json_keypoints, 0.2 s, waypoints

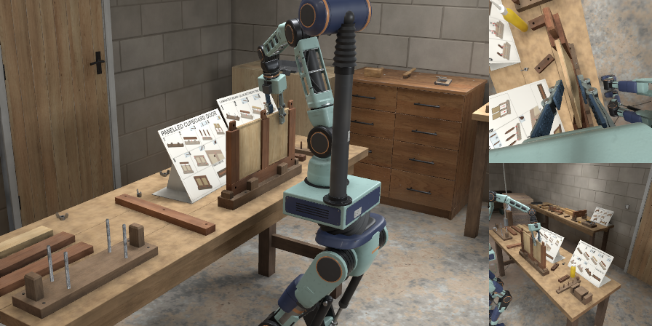R 427 -309 274, 1 -26 -97, -100 -2 -1, 36. Base. Camera -896 1783 905, 55 -77 -32, -82 -58 0
{"arm": {"points": [425.5, -277.2, 389.6, 454.8, -308.2, 274.1, 399.3, -309.0, 273.6]}, "base": [0.0, 0.0, 0.000]}

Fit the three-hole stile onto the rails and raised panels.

{"arm": {"points": [427.8, -266.7, 424.3, 456.9, -297.8, 308.7, 401.3, -298.5, 308.3]}, "base": [0.0, 0.2, 0.000]}
